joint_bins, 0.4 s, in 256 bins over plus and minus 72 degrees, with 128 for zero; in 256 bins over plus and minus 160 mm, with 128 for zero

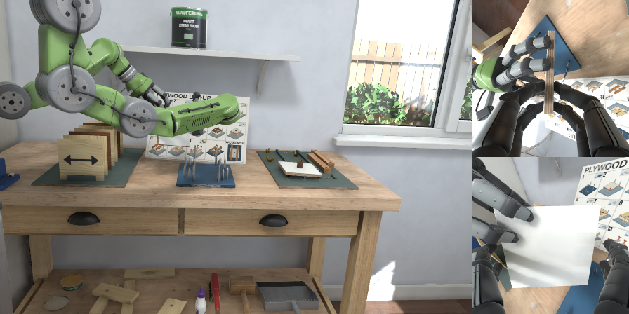R joints 31 -3 56 45 113 -126 60, 558 -215 1065, 35 86 -37, 88 -44 -19, 126, tips 18 -88 138, 18 88 138, -18 87 138, -18 -87 138. L joints -36 -4 58 70 38 -98 -36, 537 -178 1120, 46 -50 -73, 34 86 -38, 5, tips 18 9 146, 18 -12 146, -18 -12 146, -18 9 146. Torso joints 814. Base. Camera -593 -786 1323, 92 27 -27, 30 -95 6

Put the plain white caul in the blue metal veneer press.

128 127 129 128 128 128 128 255 128 128 128 128 128 128 128 128 128 128 128 128 128 128 128 128 128 128 128 0 128 128 128 128 128 128 128 128 128 128 128 128 128 128 128 128
